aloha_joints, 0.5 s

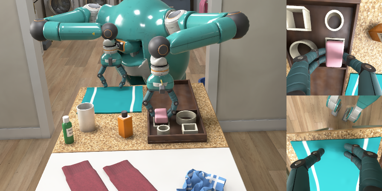R joints 115 34 -76 127 90 -89 -3, 304 18 830, 0 -1 -100, -50 87 -1, 50, tips 0 -34 146, 12 33 147, -12 33 147. L joints 98 93 -70 110 -83 83 -19, 481 355 850, 1 1 -100, 51 -86 0, 39, tips 0 28 145, 12 -28 146, -12 -28 146. Torso joints 368. Base. Camera 1402 868 1398, -77 -49 -42, -52 85 -4
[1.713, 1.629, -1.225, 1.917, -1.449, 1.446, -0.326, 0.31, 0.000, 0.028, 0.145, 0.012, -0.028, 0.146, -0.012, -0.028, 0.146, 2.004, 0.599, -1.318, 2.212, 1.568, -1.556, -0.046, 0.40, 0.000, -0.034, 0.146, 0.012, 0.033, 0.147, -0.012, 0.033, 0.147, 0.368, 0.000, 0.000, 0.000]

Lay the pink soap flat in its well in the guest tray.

[1.691, 1.626, -1.233, 1.936, -1.486, 1.412, -0.306, 0.19, 0.000, 0.015, 0.142, 0.012, -0.017, 0.143, -0.012, -0.017, 0.143, 2.004, 0.599, -1.318, 2.212, 1.568, -1.556, -0.046, 0.40, 0.000, -0.034, 0.146, 0.012, 0.033, 0.147, -0.012, 0.033, 0.147, 0.368, 0.000, 0.000, 0.000]
